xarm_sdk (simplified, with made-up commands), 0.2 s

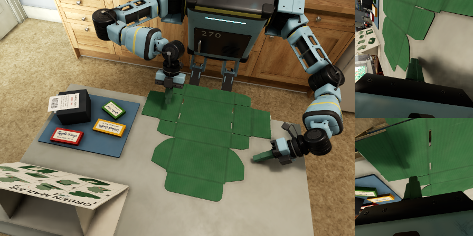R 489 -175 953, 40 -1 -92, 1 100 0, 0. L 657 202 915, 15 -77 -61, -12 60 -79, 0. Base. Camera 1117 -37 1714, -58 -9 -81, -20 98 3
right.set_servo_cartesian([488.8, -175.5, 953.0, -180.0, 23.8, 179.2])
right.set_gripper_position(0)
left.set_servo_cartesian([657.3, 201.7, 915.0, -127.9, -0.2, -168.6])
left.set_gripper_position(0)
base.move(0.0, 0.0, 0.0)

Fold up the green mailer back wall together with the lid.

right.set_servo_cartesian([483.6, -167.1, 952.3, -179.8, 24.4, 179.2])
right.set_gripper_position(2)
left.set_servo_cartesian([657.6, 202.0, 914.4, -128.1, -0.1, -168.5])
base.move(0.0, -0.1, 0.0)
